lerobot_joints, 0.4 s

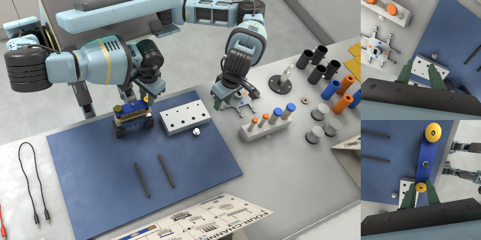R joints 161 9 -102 104 125 -78 158, 394 26 176, 0 0 -100, -95 -32 0, 25. L joints 143 46 -91 97 -74 101 -118, 524 245 181, 0 0 -100, 15 -99 0, 38. Torso joints 301. Base. Camera 943 -278 1066, -41 34 -85, 50 86 11
{"right_j1.pos": 160.6, "right_j2.pos": 9.4, "right_j3.pos": -101.5, "right_j4.pos": 103.7, "right_j5.pos": 124.6, "right_j6.pos": -78.1, "right_j7.pos": 158.1, "right_grip.pos": 22, "left_j1.pos": 143.4, "left_j2.pos": 45.5, "left_j3.pos": -90.6, "left_j4.pos": 97.2, "left_j5.pos": -74.4, "left_j6.pos": 101.3, "left_j7.pos": -117.9, "left_grip.pos": 35, "t1.pos": 300.8, "forward.pos": 0.0, "left.pos": 0.0, "turn_left.pos": 0.0}

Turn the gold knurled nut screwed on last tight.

{"right_j1.pos": 160.5, "right_j2.pos": 9.3, "right_j3.pos": -101.4, "right_j4.pos": 103.5, "right_j5.pos": 124.6, "right_j6.pos": -78.2, "right_j7.pos": 157.7, "right_grip.pos": 31, "left_j1.pos": 143.4, "left_j2.pos": 45.5, "left_j3.pos": -90.6, "left_j4.pos": 97.2, "left_j5.pos": -74.4, "left_j6.pos": 101.3, "left_j7.pos": -117.9, "left_grip.pos": 35, "t1.pos": 300.8, "forward.pos": -0.1, "left.pos": 0.2, "turn_left.pos": 0.0}
